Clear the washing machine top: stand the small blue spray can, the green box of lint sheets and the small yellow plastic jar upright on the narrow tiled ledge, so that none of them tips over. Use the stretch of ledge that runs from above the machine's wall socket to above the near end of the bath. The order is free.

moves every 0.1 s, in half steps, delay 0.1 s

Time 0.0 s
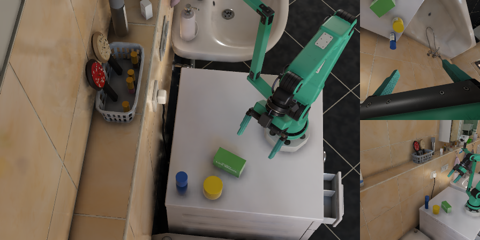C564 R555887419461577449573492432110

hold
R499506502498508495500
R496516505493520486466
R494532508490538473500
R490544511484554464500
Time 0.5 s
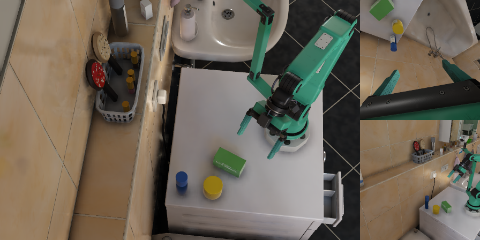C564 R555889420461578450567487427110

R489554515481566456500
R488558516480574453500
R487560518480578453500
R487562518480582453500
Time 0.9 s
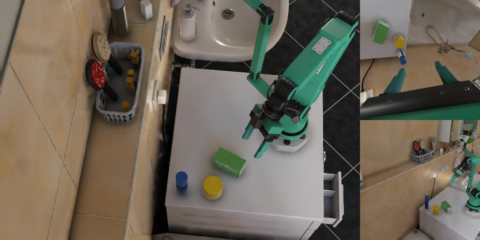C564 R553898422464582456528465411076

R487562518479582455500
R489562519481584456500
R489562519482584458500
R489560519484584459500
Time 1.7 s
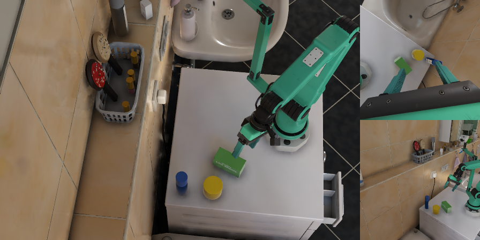C564 R550919428471591471426459447076

R491560520487588467500
R491560520488590468500
R491560520488590470500
R492560518489592471500
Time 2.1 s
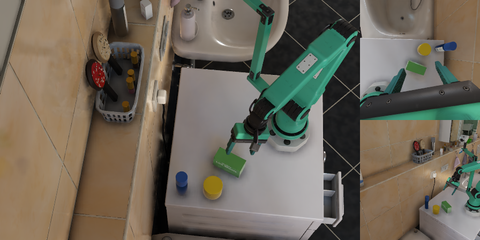C564 R548930432476594478403474497076

R492560518490592473500
R492560518492592474500
R493560521492592474500
R493560521493592477500
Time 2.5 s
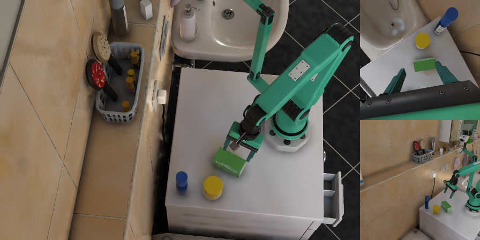C564 R547940435481597485414491550076

R493558519495594478500
R493558519497594479500
R493558519499594479500
R493560519500594482500
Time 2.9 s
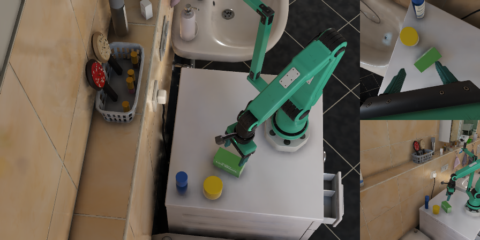C564 R545951438488599491454502589076

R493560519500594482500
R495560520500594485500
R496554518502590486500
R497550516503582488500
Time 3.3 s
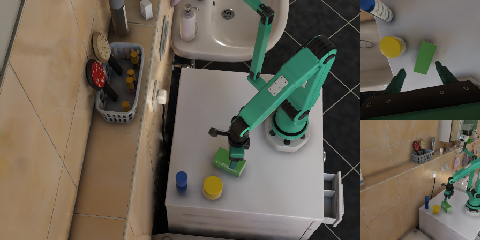C564 R544961441494600496509504600076

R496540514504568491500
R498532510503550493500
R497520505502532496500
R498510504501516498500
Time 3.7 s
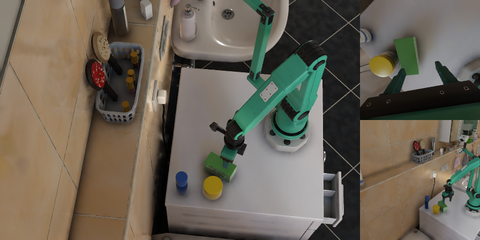C564 R544968444500600500546500589076

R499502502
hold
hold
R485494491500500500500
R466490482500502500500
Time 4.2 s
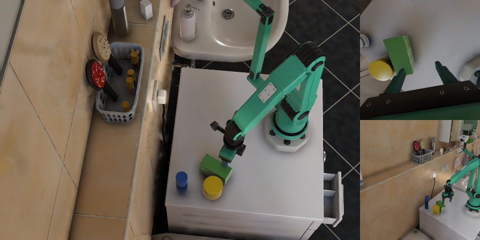C564 R544969444500600500550500587076

R446492473500504500500
R439498469500506500500
R445506470500506500500
R457508478
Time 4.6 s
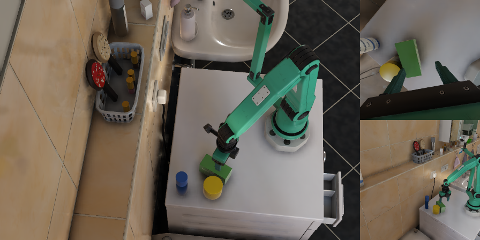C564 R536967440500600500552500586076

R475508486
hold
hold
hold
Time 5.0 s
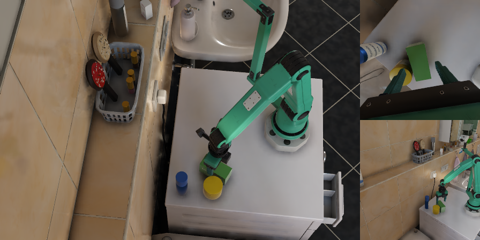C564 R531969437500600500553500585076

R497500496
R494500493500498500500
R494500493
hold
hold
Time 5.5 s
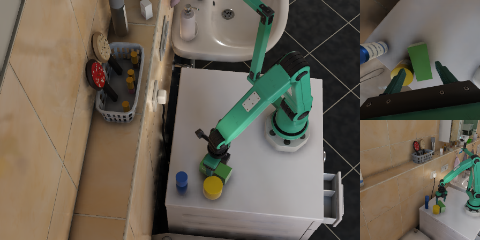C564 R530969436500600500553500585076

hold
R487506509499506502500
R474516519499512502500
R463538527499512502500
R463560527
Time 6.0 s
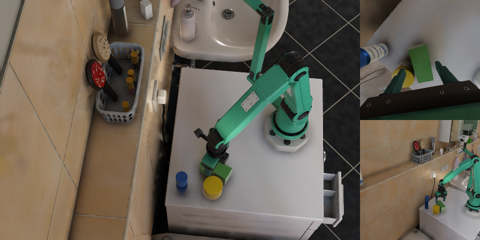C564 R528970437500600500555501584076

R473572520500498500500
R482572511500492500497
R491558505501490498500
R496544503501492498497
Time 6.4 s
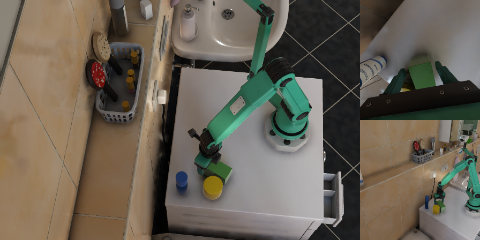C564 R523981441499600500556501583073

R497526501
R498512499500498500497
R500504500
R500500500500500500497
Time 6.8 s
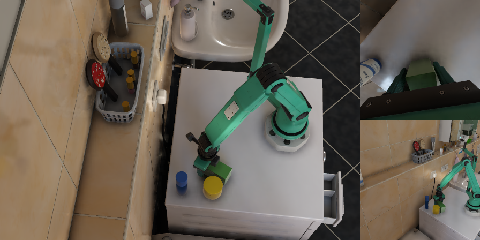C564 R522987441500600500553500585067

hold
R500500500500500500497
hold
R500500500500500500497
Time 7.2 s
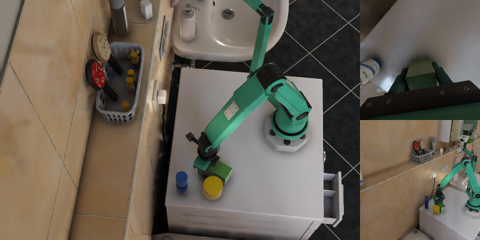C564 R522987441500600500553500585061

hold
R500500500500500500497
hold
R500500500500500500497
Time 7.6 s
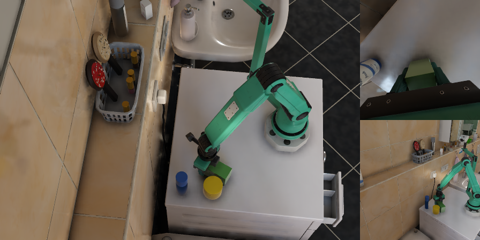C564 R522987441500600500553500585055

hold
R500500500500500500497
hold
R497498501500498500497
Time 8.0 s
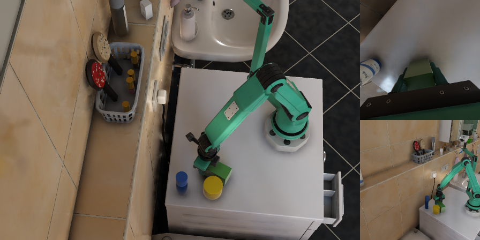C564 R522987441500600500553500585050

R489488506500488500500
R474478512500476500497
R450474518499460502500
R429476524500448500500
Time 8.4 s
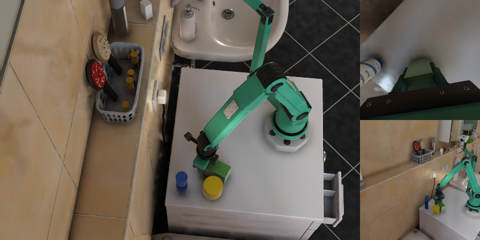C564 R521985442500600500547500588049

R411486520500438500500
R401494513500434500500
R399502499500430500500
R401506485500432500500
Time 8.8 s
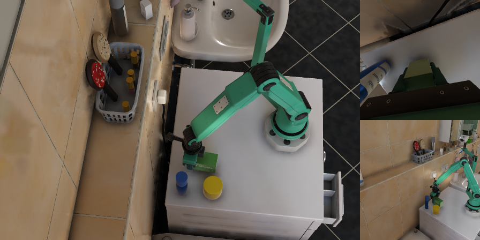C564 R507982445500600500515500599049

R416514472500438500500
R434520467500450500497
R454522470500462500500
R469518477499474502500
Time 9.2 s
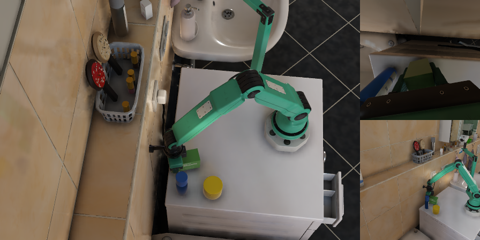C564 R491984442500600500478500597049

R483512485499486502500
hold
hold
hold
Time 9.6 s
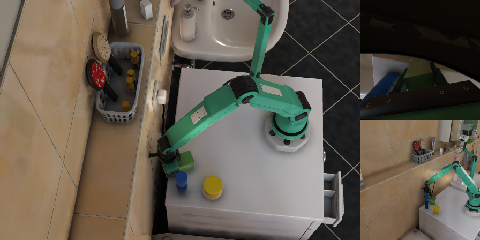C564 R487987439500600500466500594049

hold
hold
R500500500500500500523
hold
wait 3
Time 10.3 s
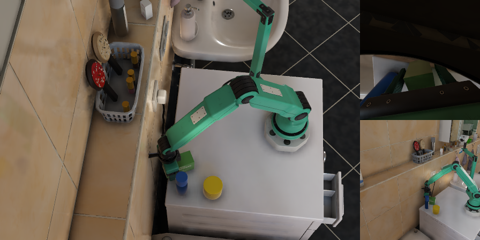C564 R487987439500600500466500594072

hold
R502500501497500505500
R505500503493500519500
R509500504488500534500
R515496507482500547500
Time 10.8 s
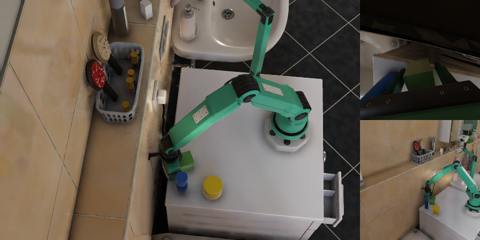C564 R488987439494600498466500594072

R517492506480500557500
R519488507479500559500
R519486507479500559497
R517486506480500557500
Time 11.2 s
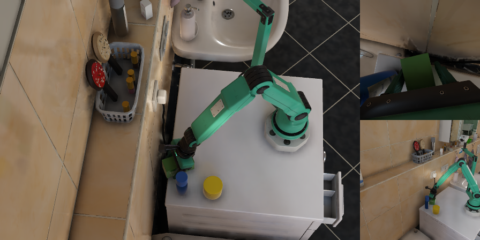C564 R491986440462592487466500594072

R515484505480500557500
R512484503481500555497
R510488502480500552500
R506494501481500551497
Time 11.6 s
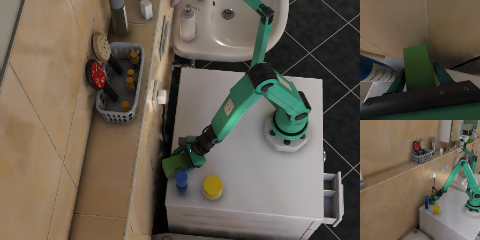C564 R493983441435572477466500594066

R502496501484500543500
R500498500489500533497
R500498500493500521500
R500500500495500515497
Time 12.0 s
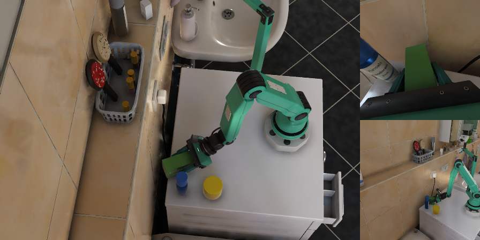C564 R494983441420552471466500594060

hold
R500502500497500505497
R498500499
R500500500500500500497
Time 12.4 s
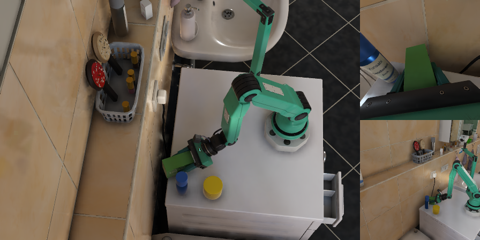C564 R494983441417547470467500594054

R500500500500500500500
R500500500500500500497
hold
R500500500500500500497
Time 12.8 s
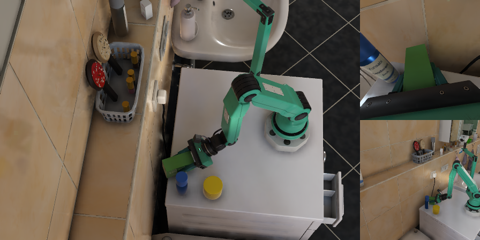C564 R494983441417547470467500594050

R497488501
R497468501500500500497
R496442500
R496418500
R495396497
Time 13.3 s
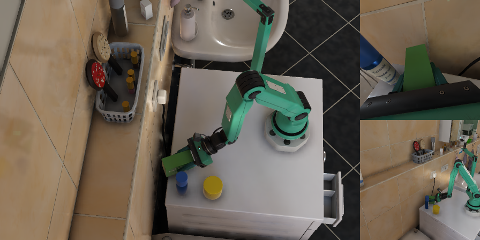C564 R494978441417547471467500594049

R496378494
R496368485500498500500
R497366479500494500500
R497368468500492500500
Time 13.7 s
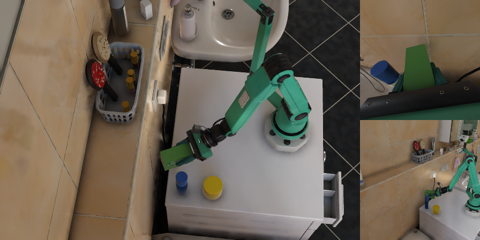C564 R493959440417547470466500594049

R497368459499490502500
R497372450499490502500
R497374446500488500500
R495376440500488500500
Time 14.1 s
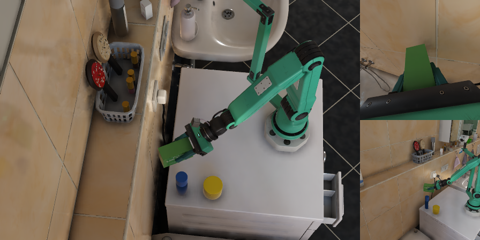C564 R492936434418547466462500592049

R495378436500486500500
R492380432500486500500
R491382430500486500500
R492382428499486502500
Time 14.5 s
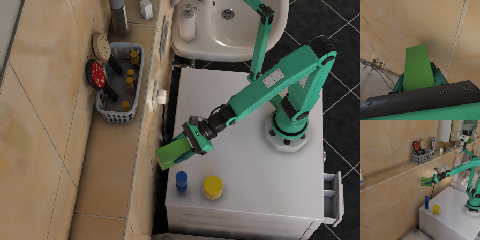C564 R491915423422547460455500589049

R494384427499486502500
R495384425499486502500
R496386423500486500500
R493386420500486500500
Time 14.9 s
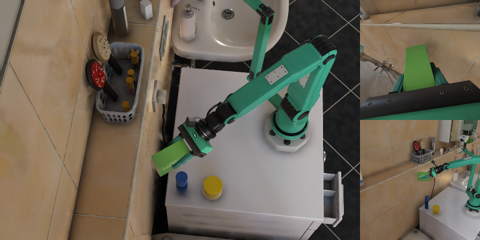C564 R490895411425547454447500585049

R490388418500488500500
R476396414497488501500
R461406413497490501500
R439424412
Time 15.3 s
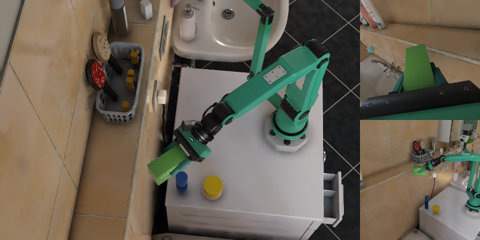C564 R488875397429548448441500581049

R421442414
R403464419
R391482427499502502500
R387498439
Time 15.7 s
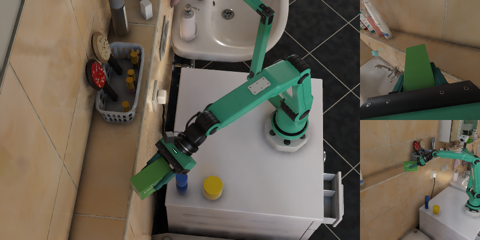C564 R475865382430548446439500579049

R393510450499504502500
R413514464
R435516474
R460510486499502502500
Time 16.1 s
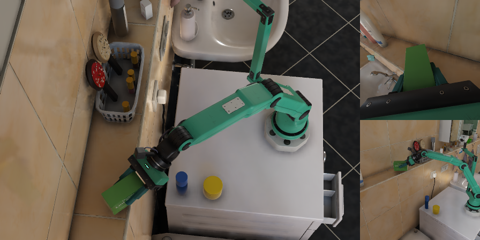C564 R457866372429548448440500580049

R478506494
R492500498
hold
hold
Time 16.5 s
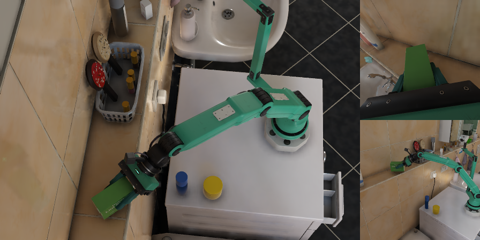C564 R452867371429547448441500581049

R488500497
R477504493
R463512489500502500500
R461520489
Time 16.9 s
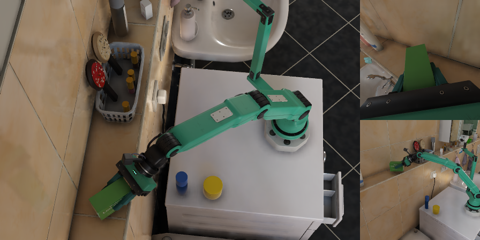C564 R449868370429547448441500581049

R465522490
R473520492499502502500
R478514494
R484512497
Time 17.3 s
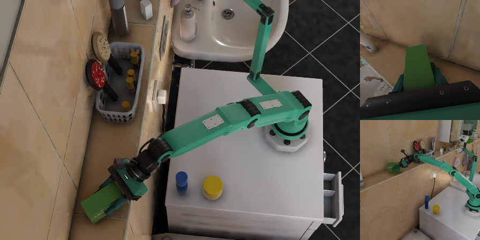C564 R443871368428547449442500582049

R490508498
hold
hold
hold
R498502499500500500518
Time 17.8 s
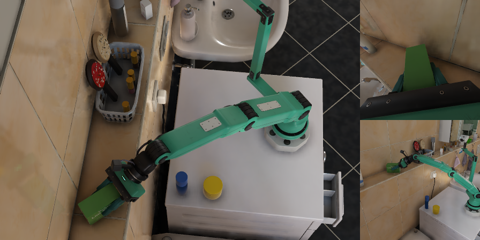C564 R442872368428547449443500582049

hold
hold
hold
hold
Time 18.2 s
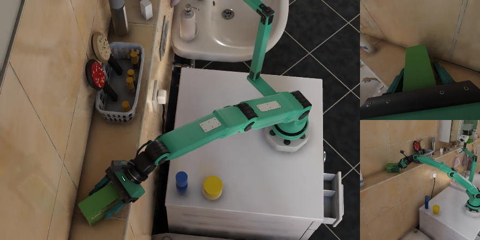C564 R442873368428547449442500582067

hold
R514496509
R528494520501500498500
R546490530
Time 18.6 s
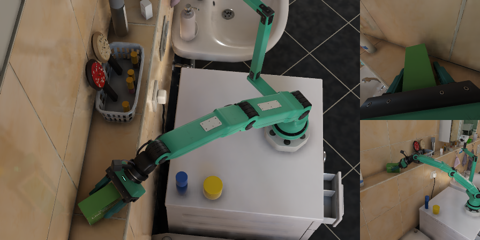C564 R443873368428547449443500582067

R553490538
R560490541501500498500
R563490545
R574492545502500496500
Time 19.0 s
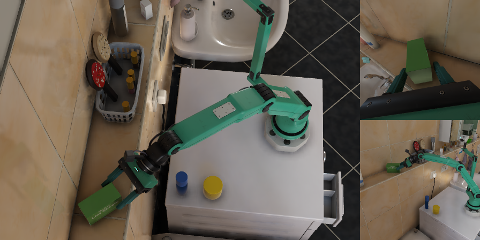C564 R452871375428547449443500582067

R589494546503498495500
R607506545505496494533
R617524543506494492500
R617552542507494490500
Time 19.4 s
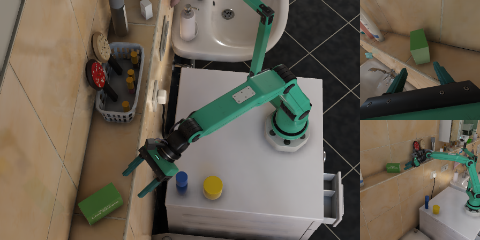C564 R468870383430550449441500581067

R610580543508494488500
R600604542510494489500
R589618541510496489500
R580626542510496489500
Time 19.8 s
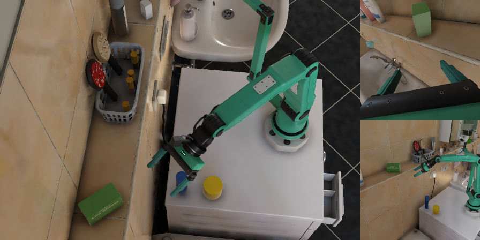C564 R486884390435556449439500579100

R573630543510498489500
R568634543510498489500
R566634542510498489500
R565634541510498487500
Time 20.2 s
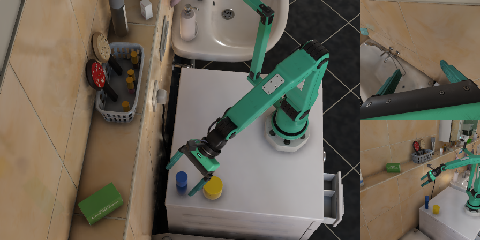C564 R499906398439562451437500578100

R565634541508498488500
R563634540508498488500
R562634542508498488500
R560634541510498489500
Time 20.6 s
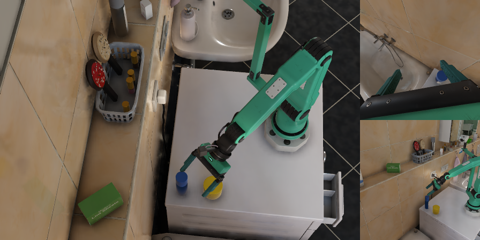C564 R510930405444568454437500577100

R558636542510498489500
R552632540510500489500
R543624536507500490500
R531604528506500492500
